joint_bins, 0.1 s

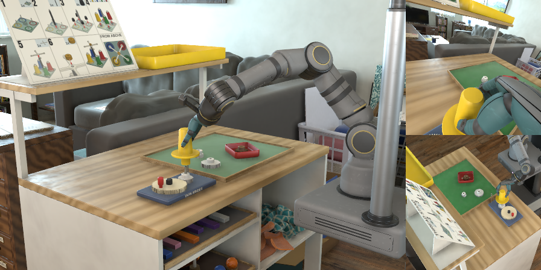R joints -14 34 58 91 104 -83 -26, 445 332 138, 44 29 -85, 55 -83 0, 31, tips 13 18 104, 18 61 105, 3 62 105. Torso joints 409. Camera -534 1330 533, 65 -71 -26, -74 -67 -1

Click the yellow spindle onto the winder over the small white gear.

129 127 129 130 128 130 130 53 128 128 128 128 128 128 128 128 128 128
